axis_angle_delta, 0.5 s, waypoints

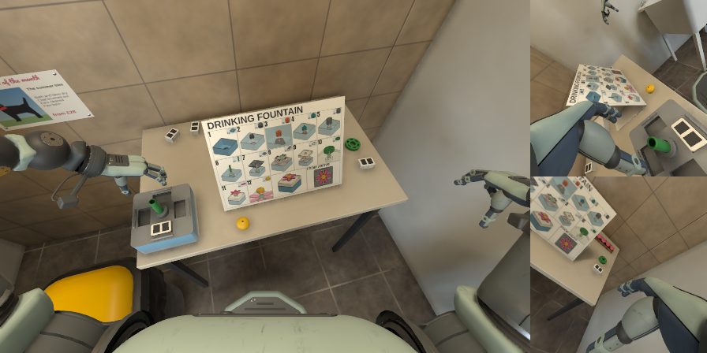R 340 -446 260, 0 0 -100, 100 0 0, 81, tips 13 -11 103, 20 89 104, 5 90 105, -8 34 56. L 408 296 211, 1 1 -100, -41 91 0, 72, tips 12 3 105, 20 -81 106, 5 -82 105, -8 -34 55. Base. Head 0 57. Camera 122 -1 700, 54 0 -84, 0 -100 0

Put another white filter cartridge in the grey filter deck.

right position: 0.1 0.1 0.0; thumb: 0.0 0.0 0.0; index: 0.0 0.0 0.0; middle: 0.0 0.0 0.0; ring: 0.0 0.0 0.0
left position: 6.9 1.0 0.1; rotation: -0.05 -0.02 1.00 9.7; gripper: 7.2; index: 0.0 0.0 -0.1; middle: 0.0 0.0 0.0; ring: 0.0 0.0 0.0
head: -0.1 0.0
